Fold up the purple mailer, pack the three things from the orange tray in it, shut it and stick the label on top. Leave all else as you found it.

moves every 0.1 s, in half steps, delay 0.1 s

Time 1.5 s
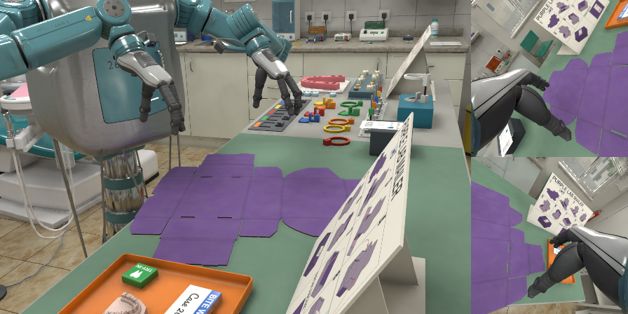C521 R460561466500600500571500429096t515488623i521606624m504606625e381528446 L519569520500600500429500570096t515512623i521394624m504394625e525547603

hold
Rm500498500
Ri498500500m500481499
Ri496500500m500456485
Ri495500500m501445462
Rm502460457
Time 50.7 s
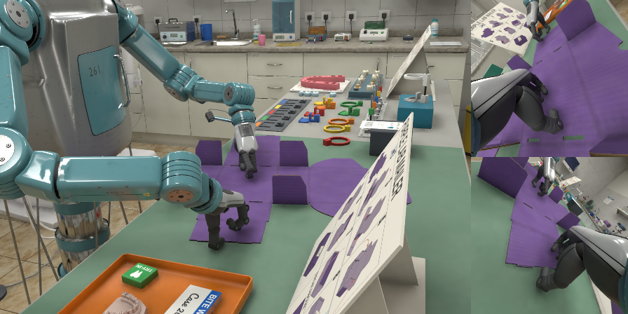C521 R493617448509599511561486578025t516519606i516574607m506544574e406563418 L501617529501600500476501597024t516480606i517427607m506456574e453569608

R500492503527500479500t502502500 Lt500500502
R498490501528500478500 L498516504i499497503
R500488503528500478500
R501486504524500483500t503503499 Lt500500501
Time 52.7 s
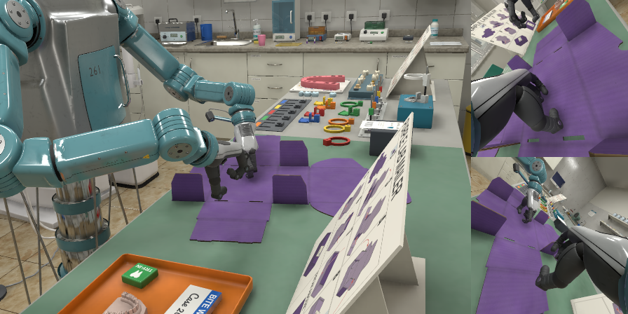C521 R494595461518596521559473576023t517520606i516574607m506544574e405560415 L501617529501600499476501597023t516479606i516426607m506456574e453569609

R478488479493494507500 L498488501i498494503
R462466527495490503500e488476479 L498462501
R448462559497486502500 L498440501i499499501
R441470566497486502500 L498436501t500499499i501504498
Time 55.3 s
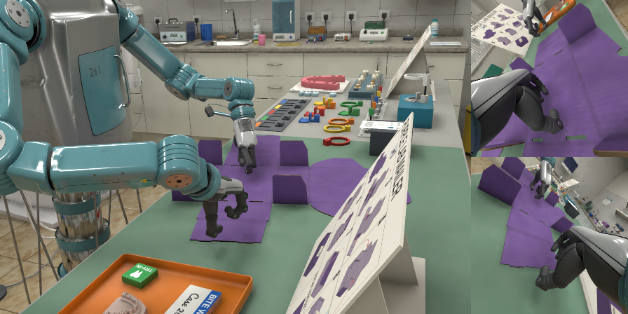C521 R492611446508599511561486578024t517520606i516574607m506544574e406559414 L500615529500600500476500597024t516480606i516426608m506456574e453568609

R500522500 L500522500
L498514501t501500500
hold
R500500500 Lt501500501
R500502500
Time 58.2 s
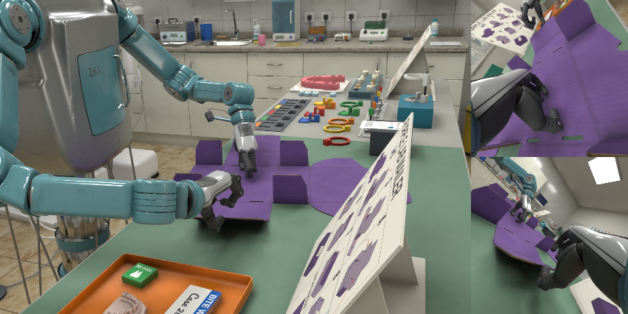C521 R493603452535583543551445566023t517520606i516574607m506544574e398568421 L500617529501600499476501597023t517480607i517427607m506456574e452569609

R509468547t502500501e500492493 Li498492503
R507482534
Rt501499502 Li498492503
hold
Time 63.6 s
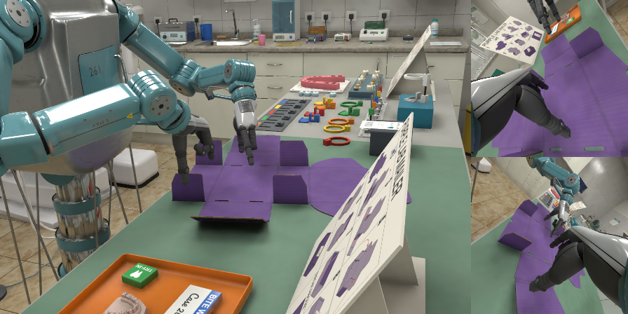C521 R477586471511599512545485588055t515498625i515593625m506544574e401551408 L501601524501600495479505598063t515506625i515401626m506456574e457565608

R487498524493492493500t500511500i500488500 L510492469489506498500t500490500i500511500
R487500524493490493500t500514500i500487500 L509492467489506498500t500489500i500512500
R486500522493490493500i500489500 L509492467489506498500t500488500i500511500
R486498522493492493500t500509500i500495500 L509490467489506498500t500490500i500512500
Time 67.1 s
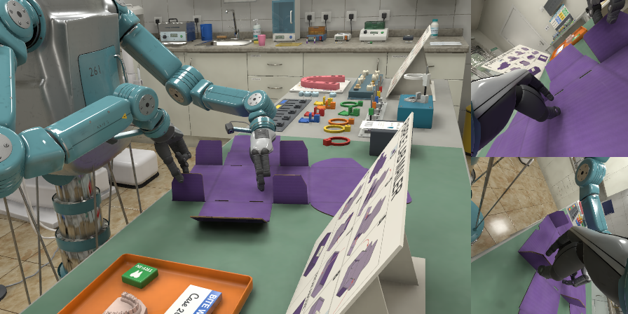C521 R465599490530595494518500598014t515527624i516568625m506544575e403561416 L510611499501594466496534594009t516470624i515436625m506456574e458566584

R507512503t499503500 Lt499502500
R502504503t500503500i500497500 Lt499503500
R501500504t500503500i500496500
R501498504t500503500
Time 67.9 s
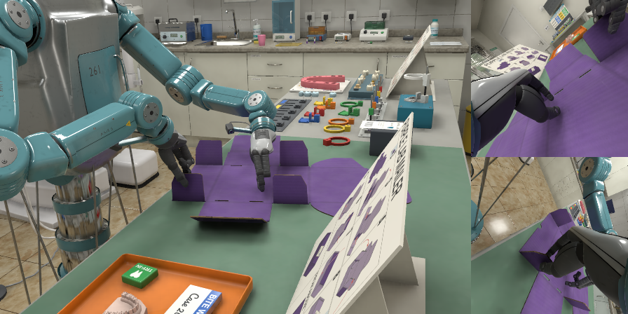C521 R466602492531595494518500598003t515534624i516560625m506544575e403563417 L510611499501594466497534594009t516470624i515436625m506456574e458566584

R510496497502500513500t500504500i501496500
R519492496504500527500t500504500i501496500
R525490497506500533500t500504500i501496500 Lt498505501
R527490496507500537500t500504500i500496500
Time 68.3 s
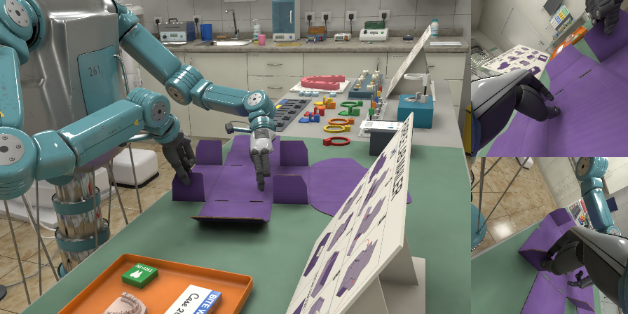C521 R468602491521598496518501598000t515538624i516556625m506544575e407562418 L510611499501594466496534594009t515470625i515436625m506456574e458566584

R527490493507500537500t500501500i500499500
R528492495507500537500t501510496i502489496m500500498
R531494495507500537500t502521491i504480490m500500497
R532496497505500535500t503527487i505474486m500500497 Lt498506501
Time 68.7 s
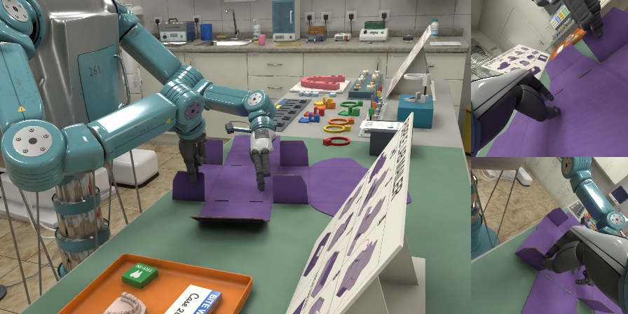C521 R472600491494600501517500598000t516539625i517554626m506544574e419561423 L510611499501594466496534594009t515470625i515436625m506456574e459566584

R534498496505500531500m500500497
R535500495503500522500t502527487m500500497
R535502495501500502500m500500497 Lt501508501
R535504495496502481500m500500497
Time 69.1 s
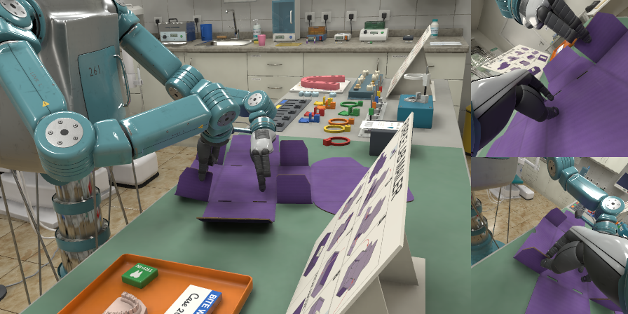C521 R478599490472596504517501599000t516541624i517552625m506544570e429560429 L510611498502594466497534594008t512469624i515436625m506456574e459566584

R537510493494502467500 Lt503509501
R537520493493500463500m500500497 Lt504508502
R533528494493500463500 Lt505508502
R527538493493502466500t503525488i505474486m500500497 Lt506508502
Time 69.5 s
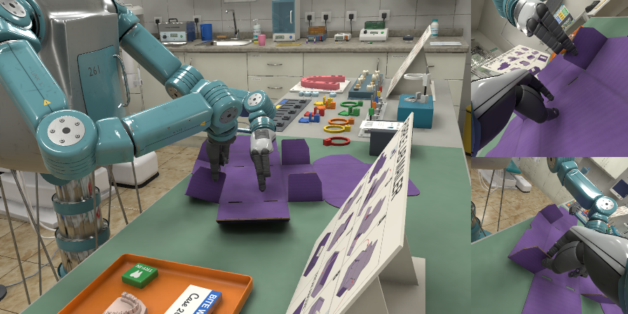C521 R485600489490599502517500599000t515542623i517553625m506544567e429559429 L510611498502594466497534594010t511471624i515436625m506456574e458566584

R519542492493502473500 L498512501
R512540489494500482500 Lt507508502
R505534489m500501498
R500528490496500498500t506517493i503479490m500501499
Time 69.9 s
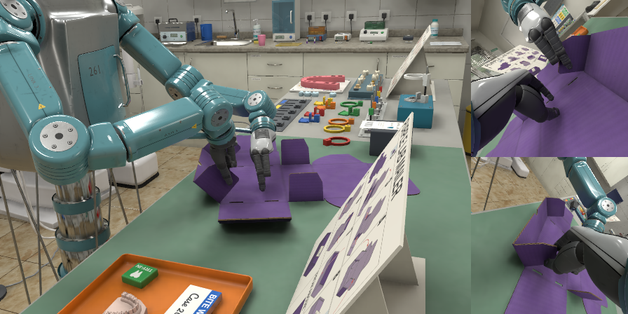C521 R491603490510600500517499598000t510545622i517554625m506544564e425561428 L510611498502594466497534594010t513471624i515436625m506456574e459566584

R496526491t503505498i501493497 Lt507508501
R493524490t501499500i499500500m500499501
Rt501498500i499501500m500499501
R500516493t501497500i500501499
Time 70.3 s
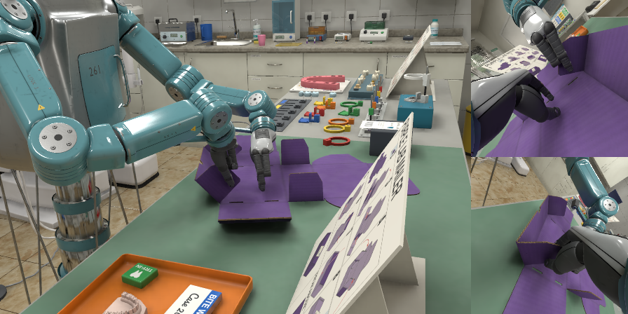C521 R491605489510599499517499598000t510544622i517555626m506545563e425562428 L510611498502594466497534594010t515471624i515436625m506456574e459566584

Rt500498500i500501499 Lt505507502
Rt502491501i499507500m500499504
Rt503485502i498512500m500500504
Rt504484502i499513500m500500503
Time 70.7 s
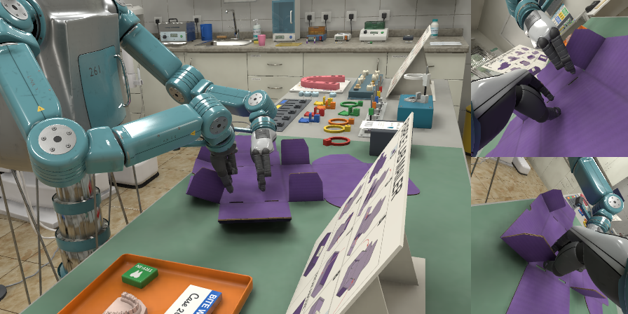C521 R491607488510599498517500598000t511540622i517558625m506544565e424562428 L510611498502594466497534594010t516471624i515436625m506456574e459566584

Rm500498504
Rm500498504
Rt501497500m500500506
Lt504507501
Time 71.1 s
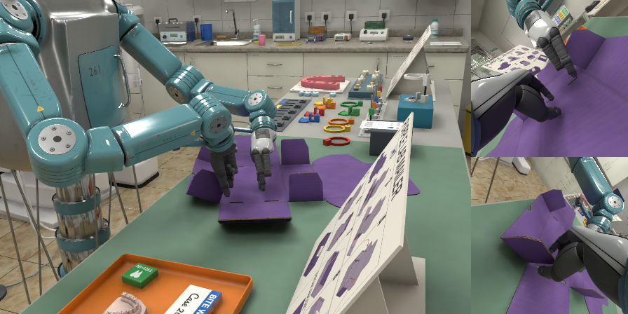C521 R491607488510599498517500598016t515525624i516570625m507542570e424562428 L510611498502594466497534594010t516471624i515436625m506456574e459566584

R500482500 L494504502
R500446500 L491484501
R510418497 L482468503500502500500t502506501
R528416495500500503500 L468468503498504501500t498498500
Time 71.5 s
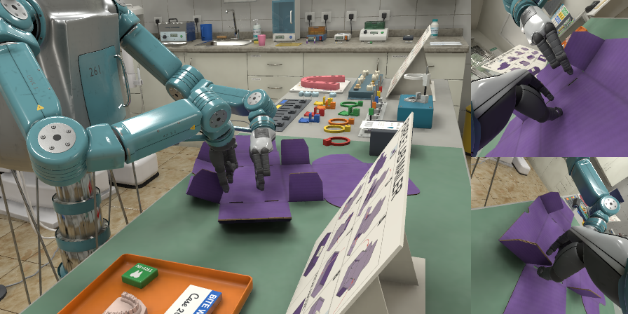C521 R491602488511599498517500598019t515523624i516571625m507543574e425561427 L509610499501594467497533594015t519476625i515436625m506456574e458566585

R550434491501500504500 L456482507500506500500t496495499
R574458487502500506500 L453490506500506500500t497494499
R589478484502500506500 L451496507500506500500t498496499
R596488483500500507500i499501501 L449496507498508501500
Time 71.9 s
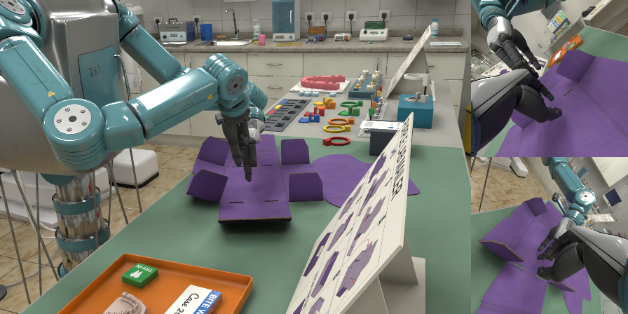C521 R501587486508600498517500598018t515523624i516570625m507543574e435554430 L501605500501594466500534594012t516473625i515436625m506456574e456569591

R593494483499500506500 L449500507498508501500
R586502486501500504500 L453504506500506500500
R574512487500500503500 L460508506500506500500
R543528492 L475516503
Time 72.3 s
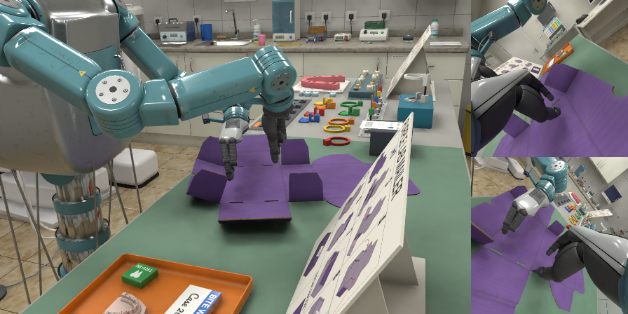C521 R520586483502600500517500599019t515523624i515571626m507543574e450544442 L490605501499594466505534594010t515471624i515436625m506456574e451572596

R517540496 L490520503
R503530498499502498500
L499504498
hold
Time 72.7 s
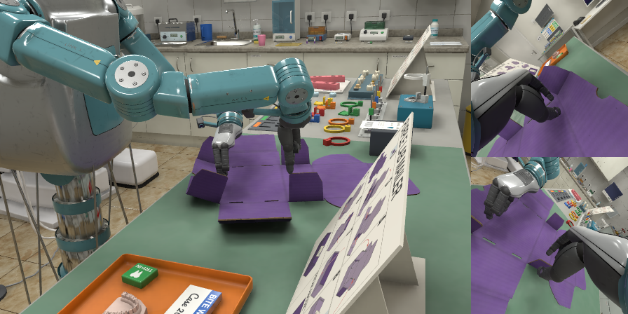C521 R525592482502600500517500598019t515523624i515571626m507543574e454541449 L487608502498594466506534594010t515471624i515436625m506456574e449574597

L500500500
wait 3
L501500502
hold
hold
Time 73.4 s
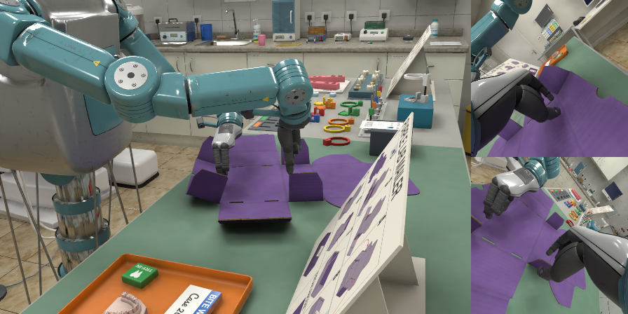C521 R526592482502600499518500598019t515523624i515571626m507543574e454541449 L487608502498594466506534594010t515471624i515436625m506456574e449574597

hold
R499500498
R497500500 L497502500500502500500 B501498503
R493500500500502500500 L494502502500504500500 B502495506
R490500497500504500500 L492500503501504502500 B503493508
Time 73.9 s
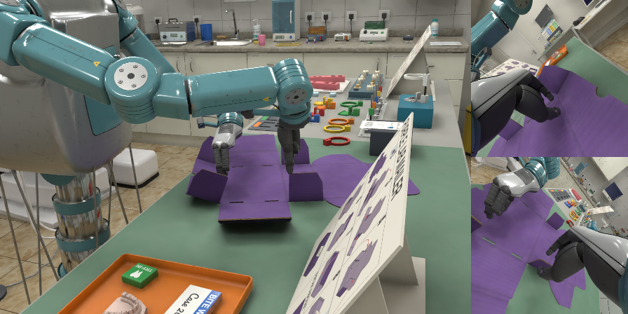C521 R526592482502600499517500599019t515523624i515571626m507543574e454542449 L487608502498594466506534594010t515471624i515436625m506456574e449574597

R487502495500506500500 L491500504501504502500 B504491510
R484502499501506502500 L491500504500506500500 B504489513
R483500497501506502500 L488500504500506500500 B505488515
R482500496500506500500 L486500505500506500500 B506487515
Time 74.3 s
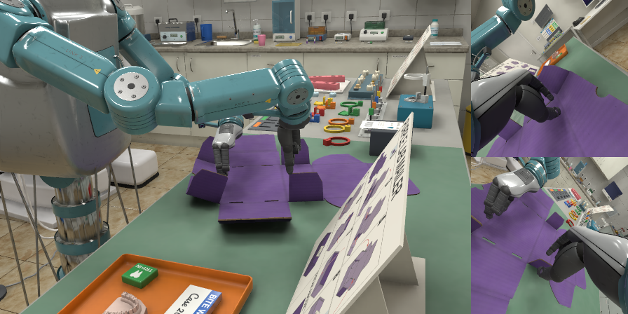C521 R525592482502600499518500598019t515523624i515571626m507543574e455545443 L487608502498594466507534594010t515471624i515436625m506456574e448574596

R482500496500506500500 L486502505500506500500 B506486515
R480502497500506500500 L487502506500508500500 B505486516
R482500498500506500500 L486500508500508500500 B505487516
R482500498500506500500 L487500506500506500500 B505488515
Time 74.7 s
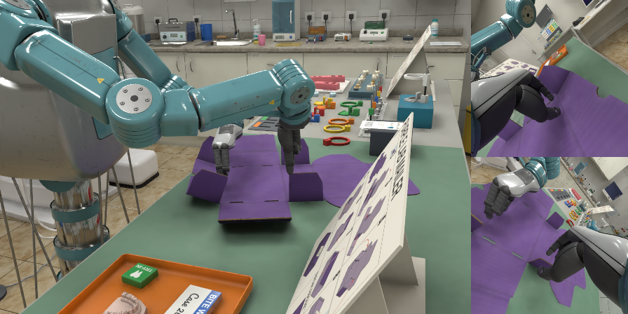C521 R525592481502600499518501598019t515523624i515571626m507543574e457548435 L487608502498594466507534594010t515471624i515436625m506456574e446574594

R484500499501506502500 L488500504500504500500 B505489513
R488502496501504502500 L490500503500504500500 B504490511
R489500498500504500500 L492500503500504500500 B503492509
L495500503500504500500 B502495507
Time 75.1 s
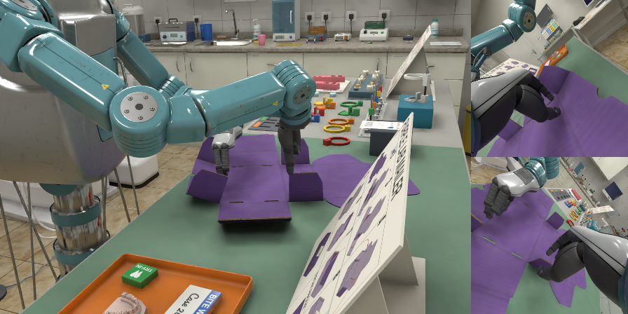C521 R526592481502600499518500598019t515523624i515571626m507543574e459551429 L487608501498594466506534594010t515471624i515436625m506456574e444574592

R496500501 L497500502 B501497504
hold
hold
hold
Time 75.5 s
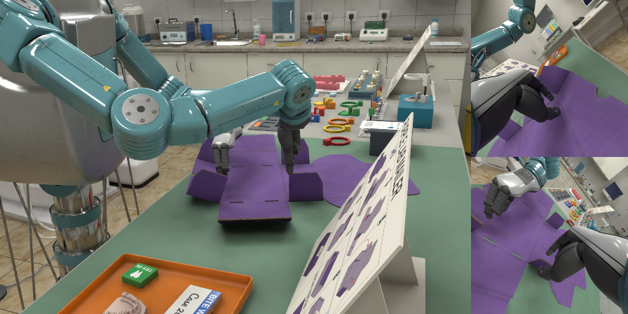C521 R525592482502600499517501598019t515523624i515571626m507543574e460551427 L487608502498594466507534594010t515471624i515436625m506456574e443574591

R500500500
hold
L500500500
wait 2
R526508506500490500500 L517506493500490500500
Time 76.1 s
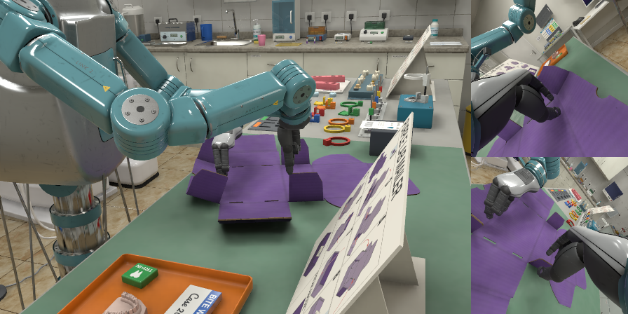C521 R525592482502600499517501598019t515523624i515571626m507543574e460551427 L487608502498594466507534594010t515471624i515436625m506456574e443574592

R552514515500480500500 L536512485500480500500
R555520520501476502500t500502501i500495500 L540516484500478500500
R533532511500486500500t500504501i500493500 L526516492500486500500
R510540503t500504500i500493499 L508518497500494500500
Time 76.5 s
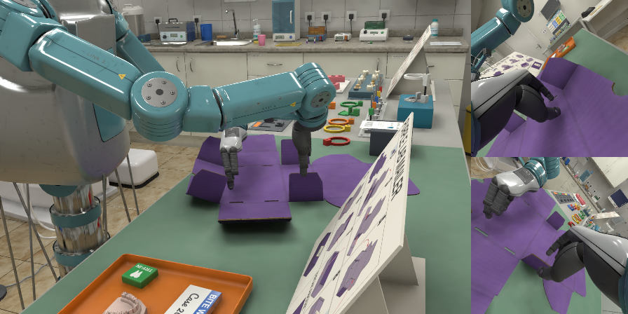C521 R534595484501600500506500600018t515523624i515570626m507543574e468545439 L493610499501594466496534594010t515471624i515436625m506456574e444574589

R500536500499500498500t500506500i501493500 L499516498
R501524504t500505500i501494500 L497516500
R503512505t500505500i501495500 L499516498
R502504503t500505500i500494500 Lt500503501
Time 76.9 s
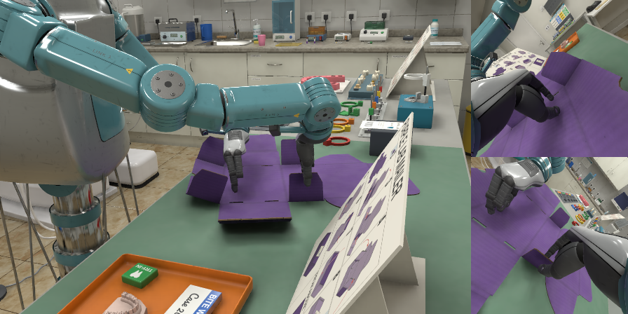C521 R535601485502600500504500600008t515529625i516561626m507543574e469545444 L494611499502594466493534594007t516468623i515436625m506456574e444575588

R502500503t500505500i500494500 Lt499504502
R501502504t500505500i501494500 Lt499505502
Rt500505500i501494500 Lt498505502
Rt500506500 L496516498t498506501
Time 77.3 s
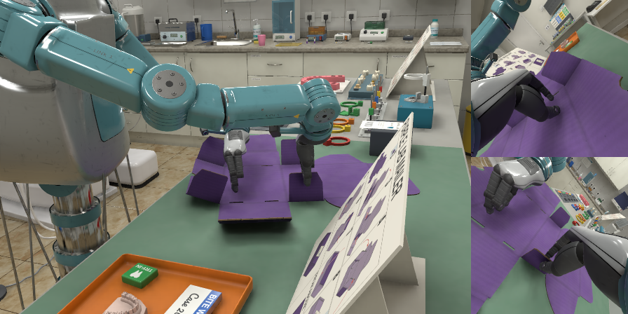C521 R535602486502600500504500600000t515535625i516554626m507543574e469545445 L494611499502594466493534594007t516468624i515436625m506456574e444574588

R502500499t500502499
R500500497500500497500t501511496i502488496m500500498 Lt498507501
R493496497500500486500t502522491i504478490m500500497 Lt498507502
R484492499499500471500t503529486i505473485m500500497 Lt498508502
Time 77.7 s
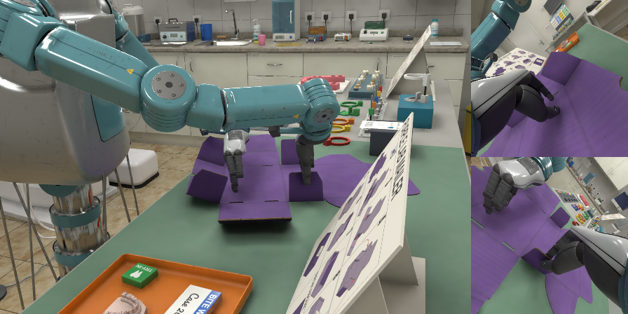C521 R535602486503600500504500600000t515537625i517551626m507543574e469546444 L494611499502594466493534594007t516468624i515436625m506456574e444575588

R477490499499500464500m500500497
R474490498499500464500t504529487i506473486m500500497 Lt497509502
R473490500499500464500i506472485m500500497
R471492501499498464500m500500497 Lt497510502
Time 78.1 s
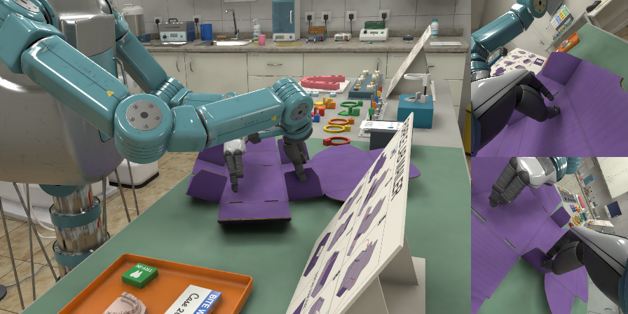C521 R531600486526596498504501600000t515539624i517551625m507543570e458555430 L494611499502594466493534594008t516469624i515436625m506456574e444575588

R468496500499498464500
R467498501499500464500m500500497
R467498501500500468500 Lt496511502
R464500501500498476500m500500497
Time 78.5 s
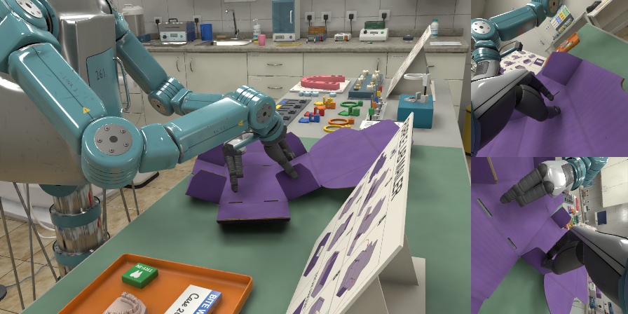C521 R526598486551586497504500600000t515539624i517551625m507543566e447562420 L494611499502594466493534594008t516469624i515436625m506456574e444575588

R463502499499498496500 Lt496512502
R461504501500500517500
R460510502502500530500m500501499 Lt495512501
R460518502501500533500 Lt494513501
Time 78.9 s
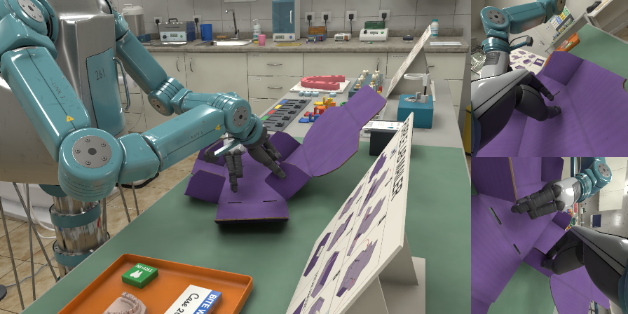C521 R519598486556583498504500600000t515539624i517551625m507543564e441564416 L494611499502594466493534594008t517469624i515436625m506456574e444575588

R464522501500500532500
R468528500501498529500 Lt493513501
R476532500499498520500 Lt493513502
R481532501
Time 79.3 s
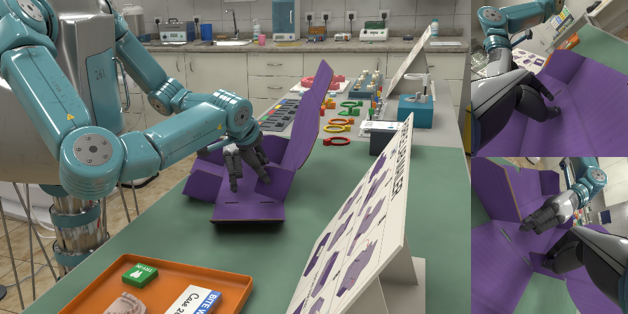C521 R511602486538592499504500600000t514539624i517551625m507544563e442563416 L493611498502594466493534594009t517470624i515436625m506456574e444575588

R488524501 Lt493514502
hold
Lt493514501
hold
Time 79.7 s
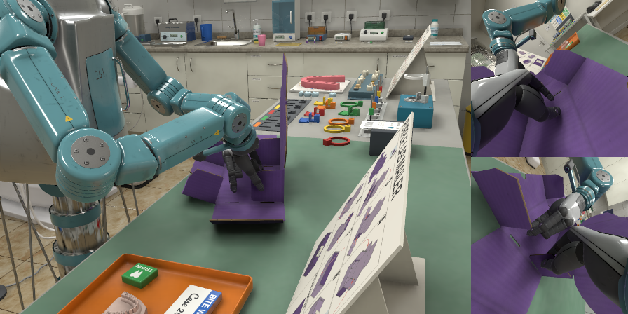C521 R508605486535594499504500600000t515539624i517551625m507544563e440564416 L493611498502594466493534594009t516470624i515436625m506456574e444575588

L502514503
R500510500500500503500 L502478503500502500500t492514502
L501434504502504499500
L492406513502506496500t500502500
L484406526504506492500t505491499
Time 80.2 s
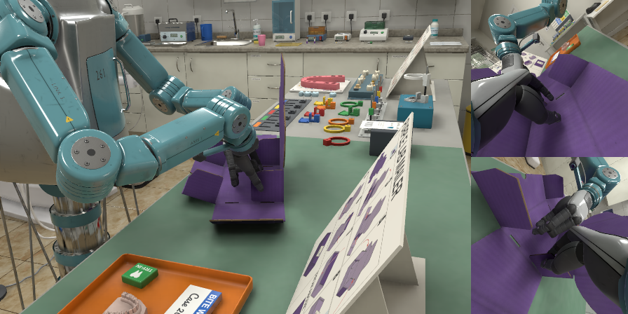C521 R508605486535594499504500600000t515539624i517551625m507544563e440564416 L493605499502594466494534594021t509482626i515436625m506456574e445573589

R500510500 L477430553512504489500t506489499
L468458579518502485500t504492499
L463478593521500481500
L462486595521498481500
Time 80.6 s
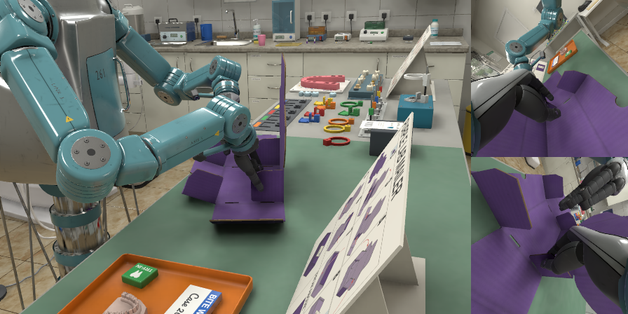C521 R508605486535594499504500600000t515539624i517551625m507544563e440564416 L489590510509596474500526597012t514473625i515436625m506456574e446569600

L462486595521498481500
L462488595521500481500
L463490597522500479500
L465496593522500482500
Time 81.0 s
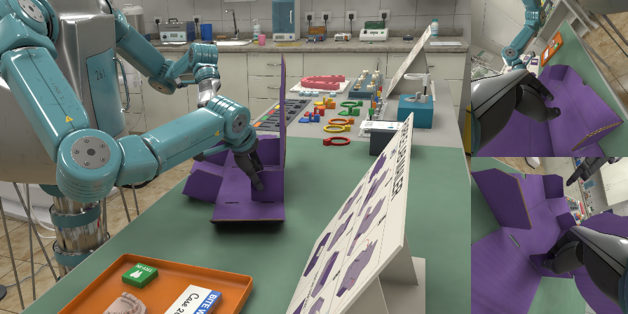C521 R508605486535594499504500600000t515539624i517551625m507544563e440564416 L481586531525596489501512599010t515471624i515436625m506456574e438564619

L483514563515500487500
L502534530508500494500
L509528509
L504512502
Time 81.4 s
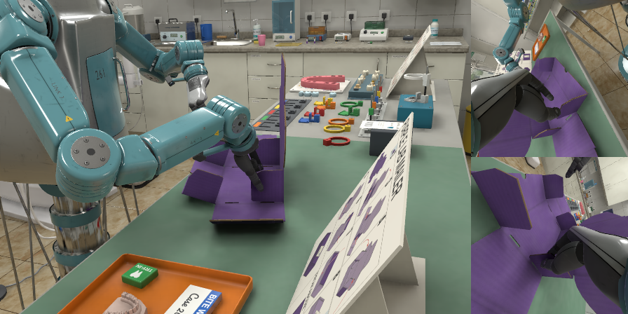C521 R508605486535594499504500600000t515539624i517551625m507544563e440564416 L477589545534594499501500600010t515471624i515436625m506456574e429558630

hold
hold
L508520501
L516538501t500498500i500502500
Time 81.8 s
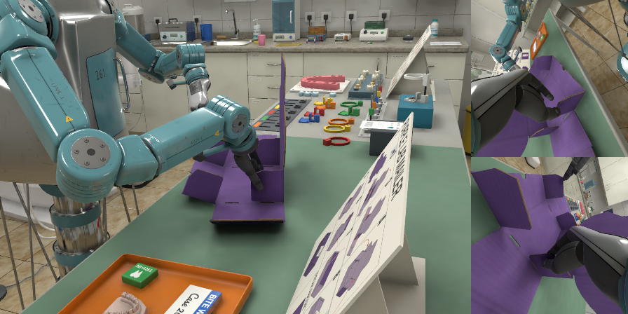C521 R508605486535594499504500600000t515539624i517551625m507544563e440564416 L478590545534594500501500600010t515471624i515436625m506456574e429558630

L516540498t500496500i500504500
L512532496t500496500i500504500
L507518495t500495500i500504500
L504506495t500495500i500504500
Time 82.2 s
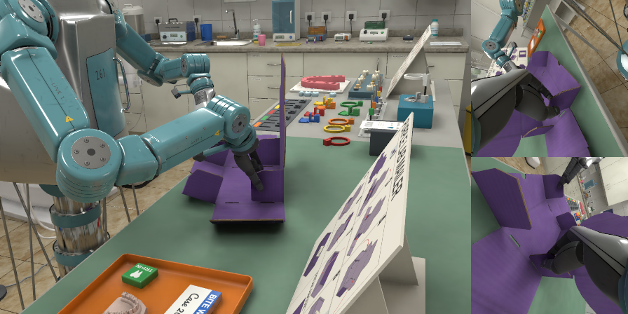C521 R508605486535594499504500600000t515539624i517551625m507544563e440564416 L481598545534594500501500600006t515468624i516439625m506456574e428560628

L501500494t500495500i500505500
Lt500495500i501505500
Lt500495500i501505500
L504500499500500503500t500495500i501505500
